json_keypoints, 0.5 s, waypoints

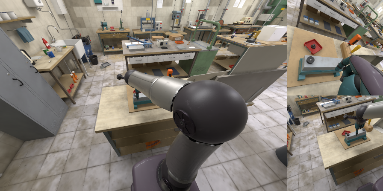R 514 66 248, 1 1 -100, 82 -57 0, 48, tips 15 4 124, 15 89 125, 7 43 74, -10 40 66, -21 39 60. Base. Camera 22 139 708, 71 -14 -69, -19 -98 0
{"arm": {"points": [513.5, 65.5, 367.7, 486.5, 85.6, 247.6, 542.0, 46.9, 247.7], "thumb": [14.8, 3.7, 124.1], "index": [14.9, 89.2, 125.5], "middle": [6.6, 43.2, 73.8], "ring": [-10.0, 40.3, 65.7], "little": [-21.3, 39.2, 59.5]}, "base": [0.0, 0.0, 0.000]}

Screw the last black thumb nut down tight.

{"arm": {"points": [492.7, 58.4, 377.7, 466.4, 79.9, 257.7, 518.3, 36.6, 257.6], "thumb": [14.7, 3.8, 124.1], "index": [15.0, 89.6, 125.4], "middle": [6.6, 43.2, 74.0], "ring": [-10.0, 40.3, 65.4], "little": [-21.0, 39.1, 59.1]}, "base": [0.1, -0.3, 0.000]}
